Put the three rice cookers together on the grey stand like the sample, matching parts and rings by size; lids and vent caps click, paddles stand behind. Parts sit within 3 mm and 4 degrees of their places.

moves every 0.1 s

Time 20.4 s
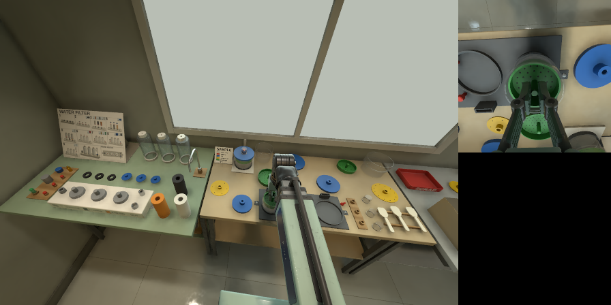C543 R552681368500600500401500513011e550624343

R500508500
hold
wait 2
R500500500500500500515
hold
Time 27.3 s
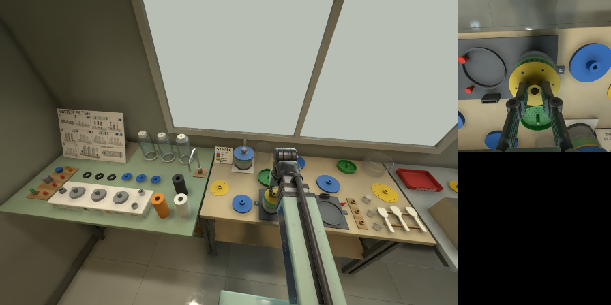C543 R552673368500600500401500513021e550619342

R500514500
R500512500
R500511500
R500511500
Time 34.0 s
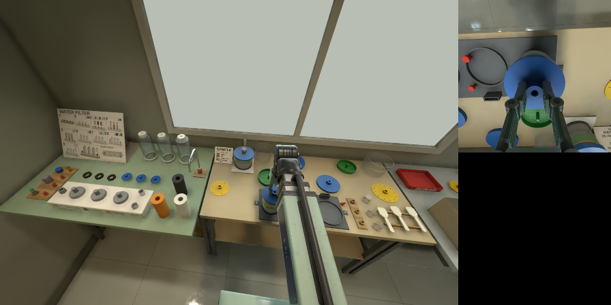C543 R552670368500600500401500513023e550616343

R500518500
R500515500
R500510500
hold
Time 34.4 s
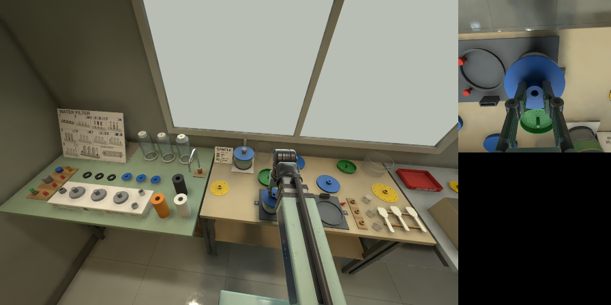C543 R552675368500600500401500513023e550620343

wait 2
R500504500
R500507500
R500510500
R500513500
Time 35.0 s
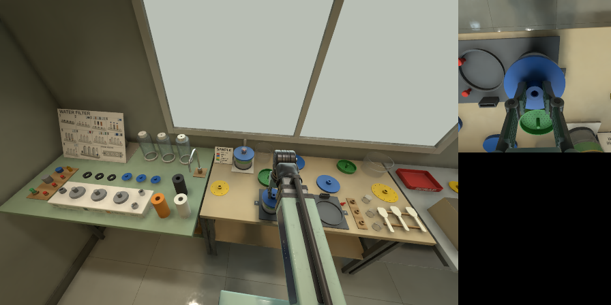C543 R552676368500600500401500513024e550621343

hold
hold
R500505500
R500501500
R500500500
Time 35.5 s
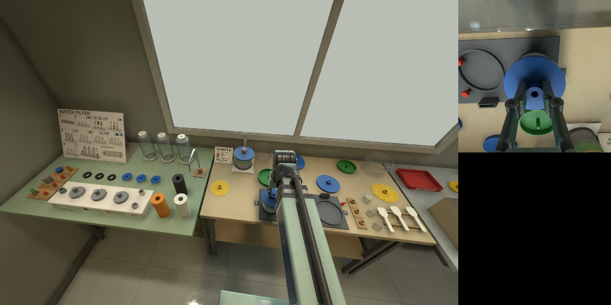C543 R552676368500600500401500513023e550621343

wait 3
R500501500
R500502500
hold
hold
R500502500500500500517
hold
hold
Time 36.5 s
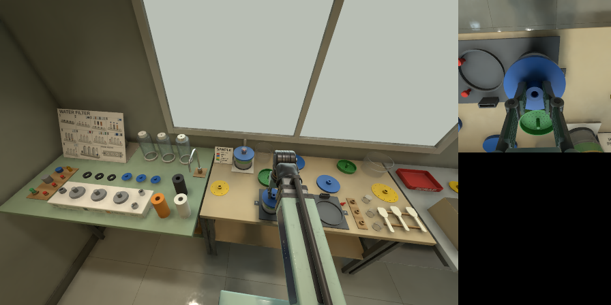C543 R552676368500600500401500513028e550621343

hold
hold
hold
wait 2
R500488501
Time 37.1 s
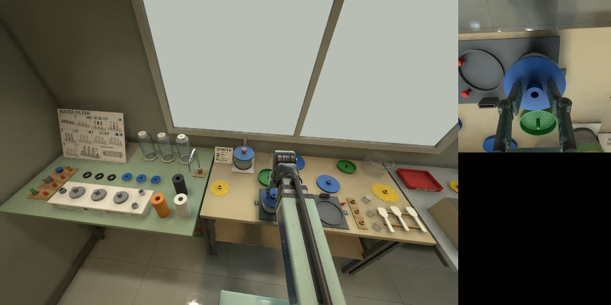C543 R552676368500600500401500513040e550621343

R502476500
R512462497
R526460491499500500496
R543474486497500500500
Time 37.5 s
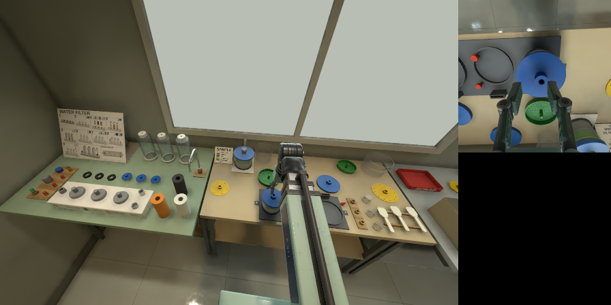C543 R556665366500600500401500513039e553613342

R555493482496500500500
R562513480496500500500
R563524480496500500500
R560531481496500500500
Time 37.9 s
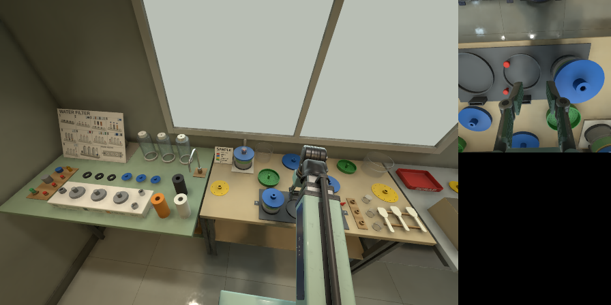C543 R576668360499600495401500513037e568614339

R554536483496500500500
R542536487
R528532491498500500500
R514521495
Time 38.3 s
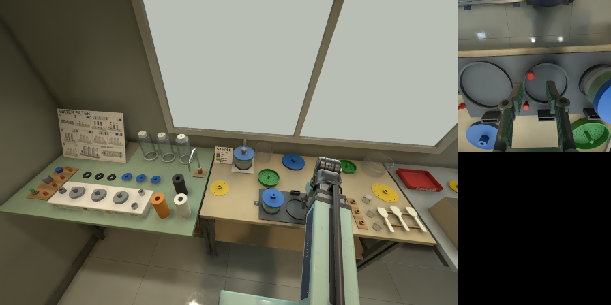C543 R589680356498600492401499513037e580623337

hold
hold
hold
hold
R501512500
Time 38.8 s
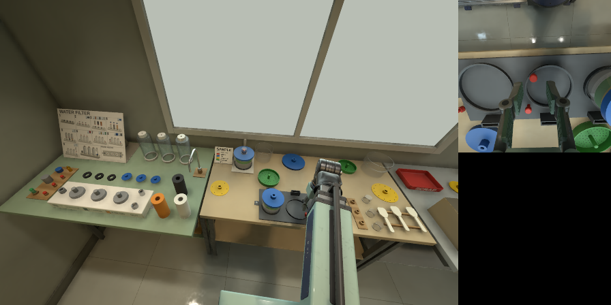C543 R590681355498600492401500513037e581625337

R502523500
R502530500
R502528500
R501519500
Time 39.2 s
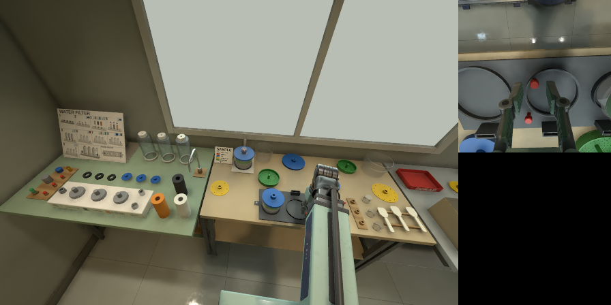C543 R591689355499600492401500513037e582632337

hold
R500503500
R500500500500500499474
hold
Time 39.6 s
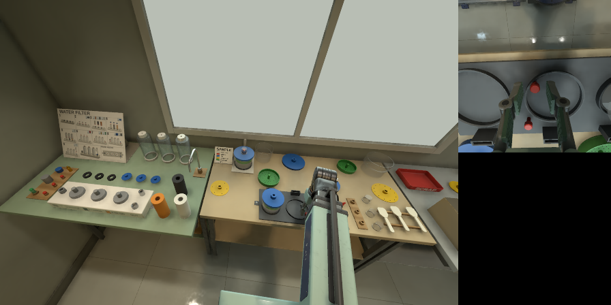C543 R591692355499600492401500513037e582634337

hold
hold
hold
hold
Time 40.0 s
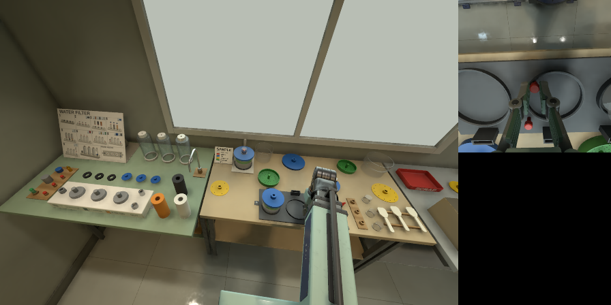C543 R591692355499600492401501513015e582634337

R499500500500500500494
hold
hold
R500490500
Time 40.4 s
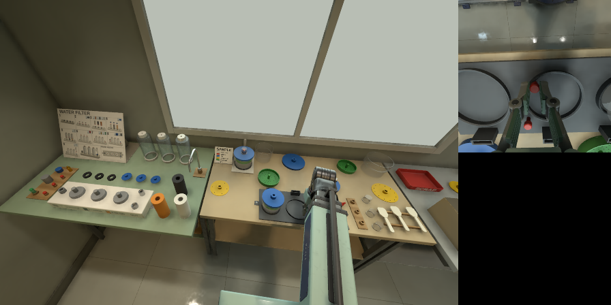C543 R590692355499600492401501513015e581634337

R498478501
R487465504
R474459508
R460458513
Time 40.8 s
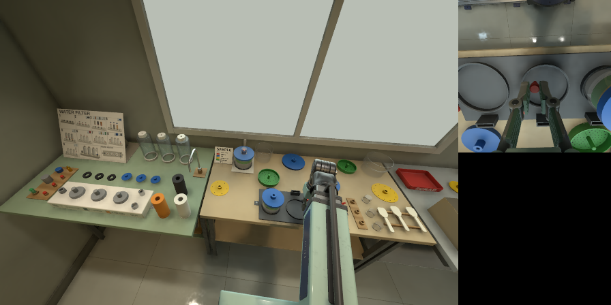C543 R586681357500600492401501513015e579626337

R451461516
R446465518
R443468518
R442471518
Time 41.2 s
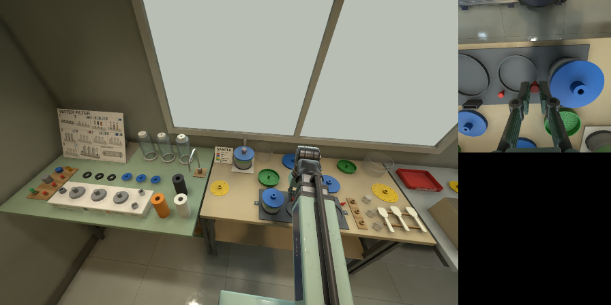C543 R568669363500600492401501513015e566616342

R444474518500500501500
R452483515
R463491512
R478498507
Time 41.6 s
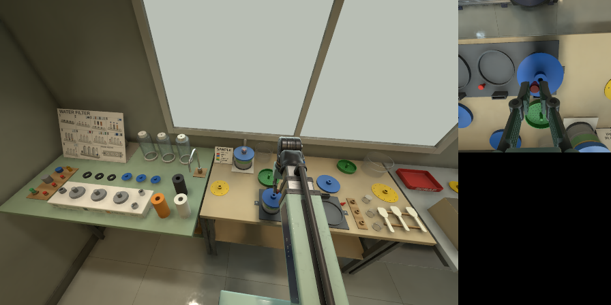C543 R553663367500600491401501513015e553611347

hold
hold
hold
R499507500499500499500
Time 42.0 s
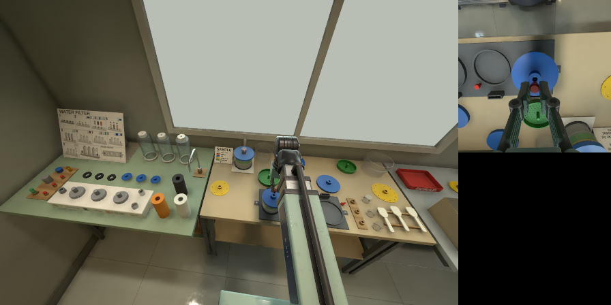C543 R552663368499600491401500513015e551611348

R499513501499500497500
R499517501
R499516500
R500513500
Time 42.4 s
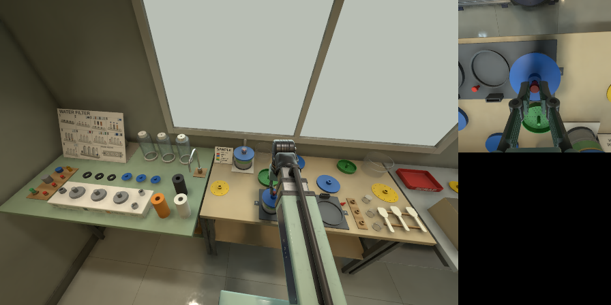C543 R551669368502600490401503513015e549615349

R500512500
R500508500
hold
hold
hold
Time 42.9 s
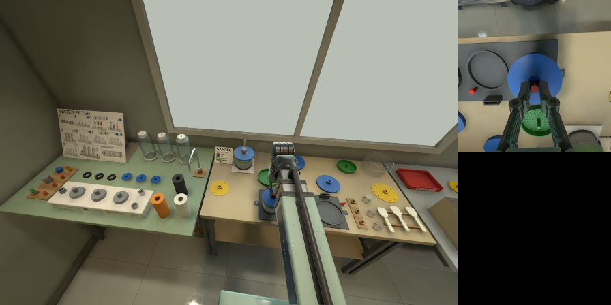C543 R551671368502600491401503513015e549617348

R500500500500500500515
R500500500500500500513
hold
hold
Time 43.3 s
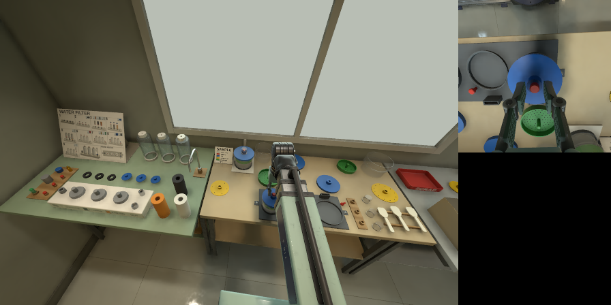C543 R551671368502600491401503513028e549617348

hold
hold
R501488500
R506476501
R523469502
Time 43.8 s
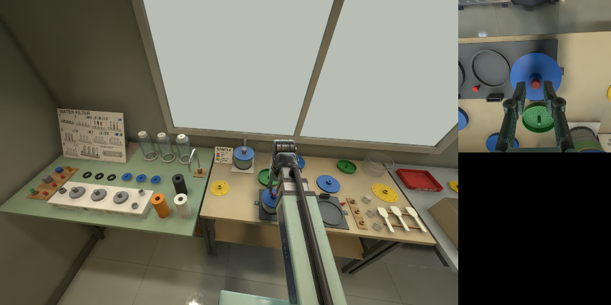C543 R552666368502600491401503513028e550615348

R543473503501500500526
R560486504
R568498504
R570507505501500500500
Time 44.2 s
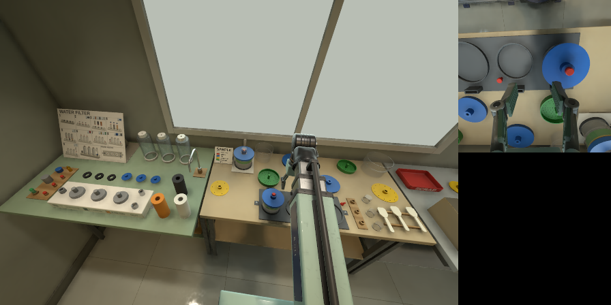C543 R571662369501600492401502513054e563609350

R571511505
R571513505502500500500
R572514505
R572514505502499499500
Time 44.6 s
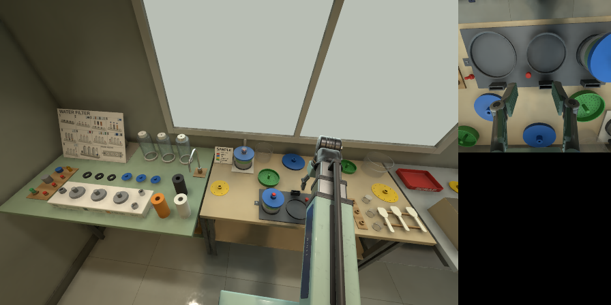C543 R595666371500600493401501513054e583612351

R572514505502499499500
R571514505502500499500
R571514505
R571514505502500500500
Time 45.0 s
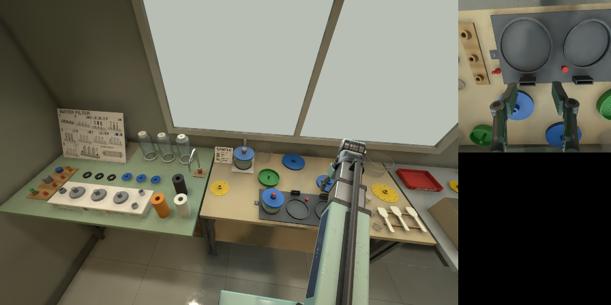C543 R618671373501600495401501513054e603616353

R571514505
R571514505502500500500
R571513505
R571513505502500499500
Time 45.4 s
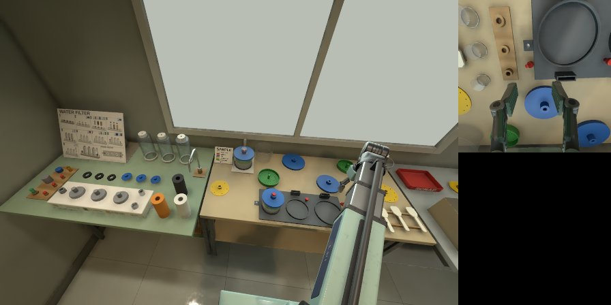C543 R642675374500600497401500512054e624619355

R571514504
R571514504502500500500
R568513504
R558511504
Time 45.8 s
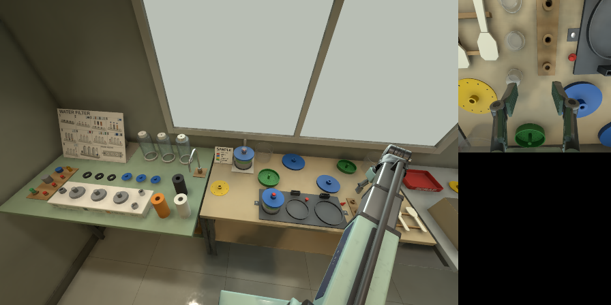C543 R665680376500600499401500512054e645623357

R544508503501500499500
R526505502
R512502501
hold
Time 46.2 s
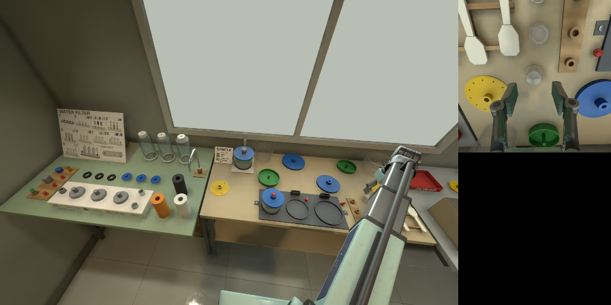C543 R674681376500600500401500512054e656625358

hold
hold
R500509500
R501518501
R501526501
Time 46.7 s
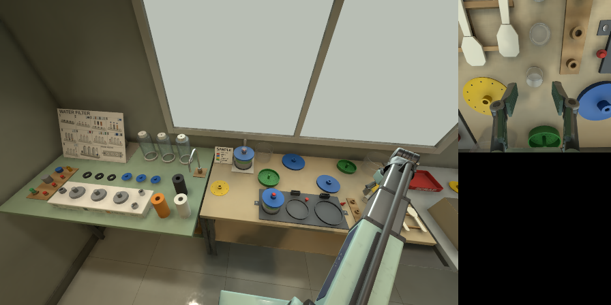C543 R674685376500600500401500512054e656627358

R501528501
R500526500
R500522500
R500515500
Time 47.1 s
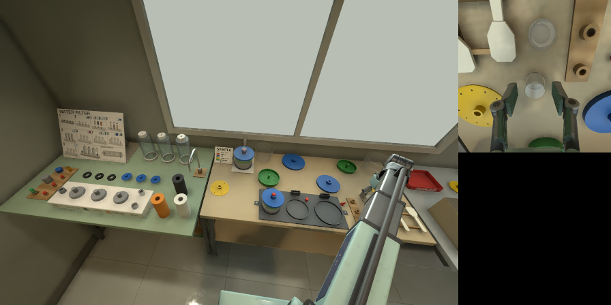C543 R674693377500600500401500512054e656634359

hold
hold
R500500500500500500468
hold
hold
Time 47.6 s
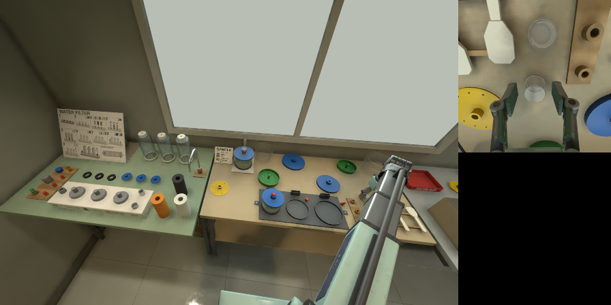C543 R674694377500600500401500512051e656636359

hold
hold
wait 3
R496489500
R489478499
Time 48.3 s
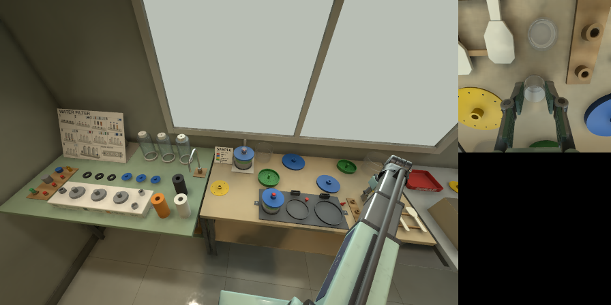C543 R674694377500600500401500512033e656636359

R472469498
R454468496
R439473496
R432477495
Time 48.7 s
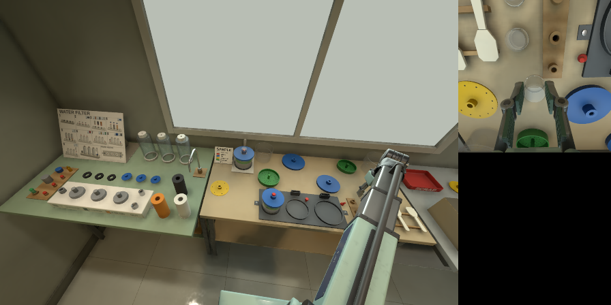C543 R662684376501600500401501512033e644627357

R430482495
R430483495
R430484494500500501500
R430484494
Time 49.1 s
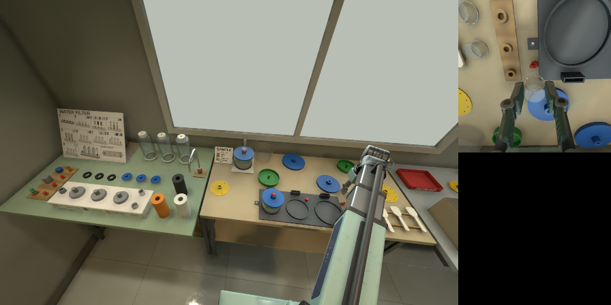C543 R639678374501600500401501512033e623622354

R430484494
R429484495
R429485495
R430484495
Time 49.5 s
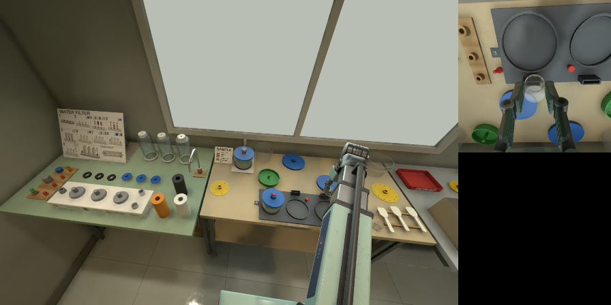C543 R615672372501600500401501512033e603618350

R430484494
R430485494
R430485495
R429485495
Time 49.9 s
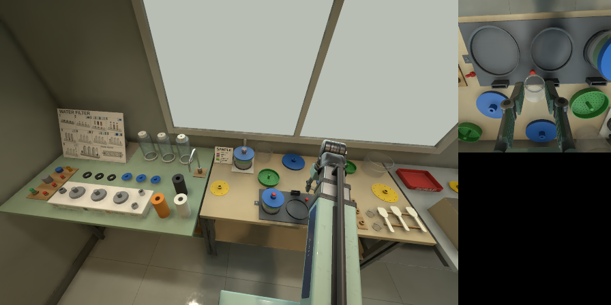C543 R592667371501600500401501512033e583614347

R430484495
R429484495
R430486495
R432489495
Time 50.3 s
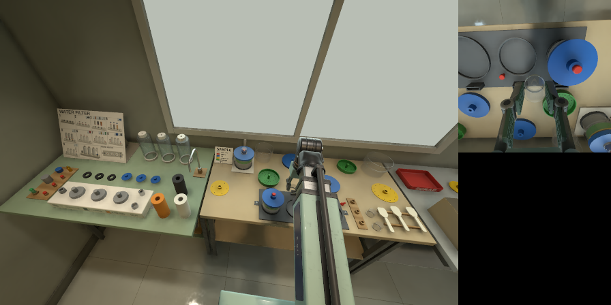C543 R568662369501600500401501512033e563610345

R443496495
R457502496
R475504498
hold
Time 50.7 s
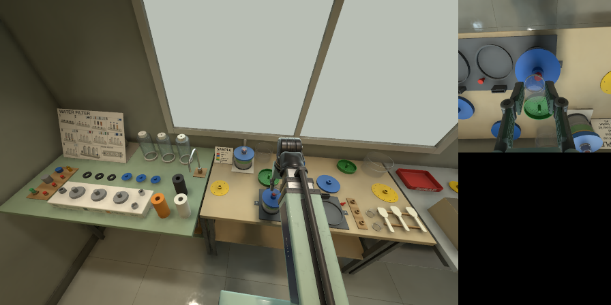C543 R552661368501600500401501512033e551609343

hold
hold
hold
R500506501
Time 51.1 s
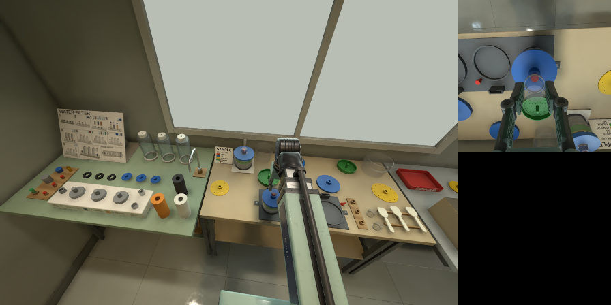C543 R551662368500600500401500512033e550609343

R500512500
R500516500
R500515500
R500516500
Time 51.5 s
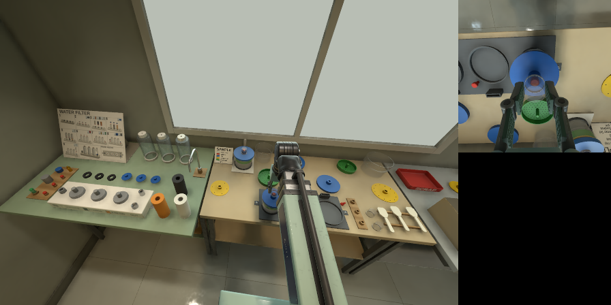C543 R551666368500600500401500512033e550613343

R500518500
R500517500
R500514500
hold
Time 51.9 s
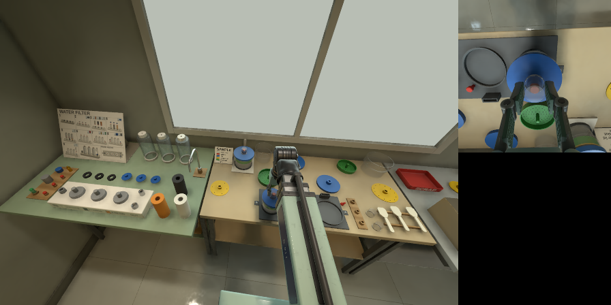C543 R551672368500600500401500512033e550617343

R500504500
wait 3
R500502500
R500504500
R500507500
R500509500
hold
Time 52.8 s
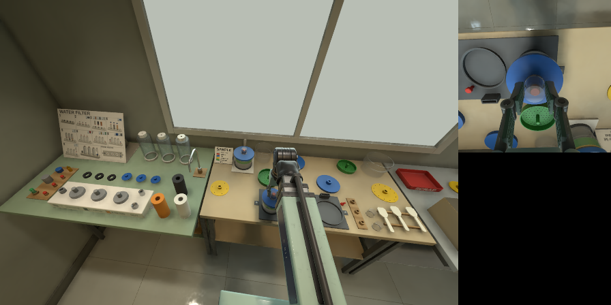C543 R551673368500600500401500512033e550618343

hold
R500503500
R500500500
hold
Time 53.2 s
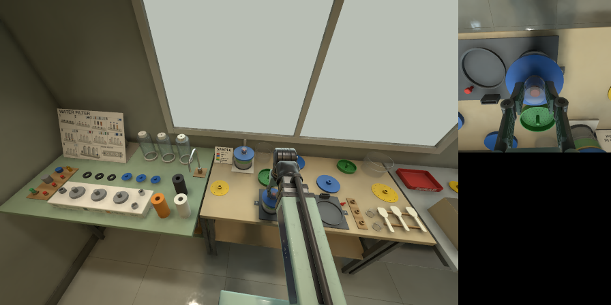C543 R552673368500600500401500512033e550619343

hold
hold
R500500500500500500514
R500500500500500500513
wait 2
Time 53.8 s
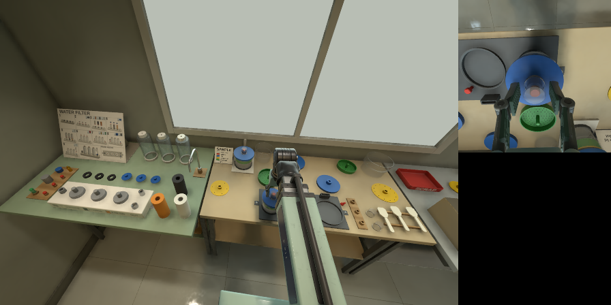C543 R552673368500600500401500512047e550619342

hold
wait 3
R500487500
R500474502
R502458511500501500500
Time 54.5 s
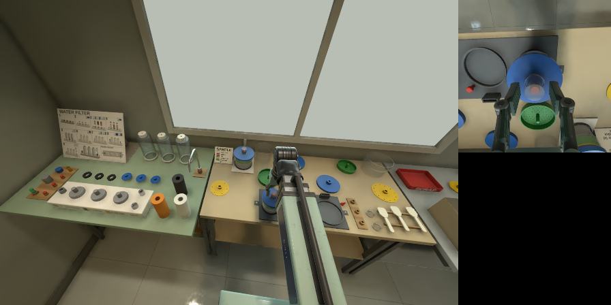C543 R552670368500600500401500512046e550616343

R504453523501503500486
R507461542502505500500
R510475557502508499500
R512492568502509499500
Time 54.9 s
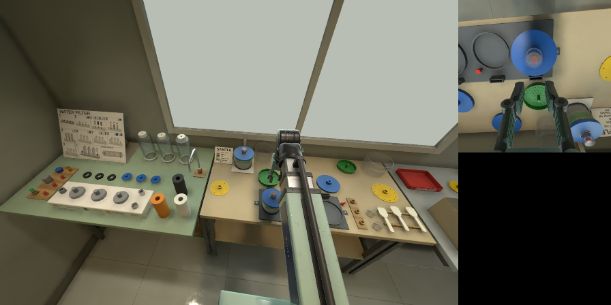C543 R553657379500600502401500517032e552605353

R513502572502509499500
R513508571503508499500
R513510571503508499500
R513510571503509499500
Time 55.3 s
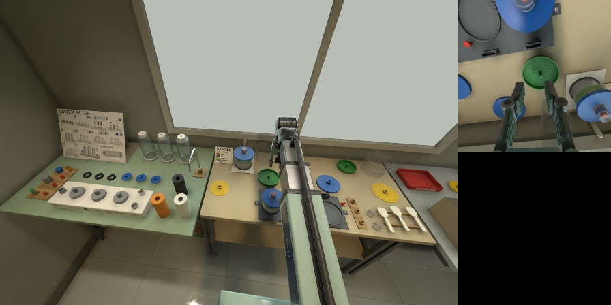C543 R558658402502600504404501527032e555606375

R513510571503509499500
R512510571503509499500
R512511571503509499500
R512510570503509499500
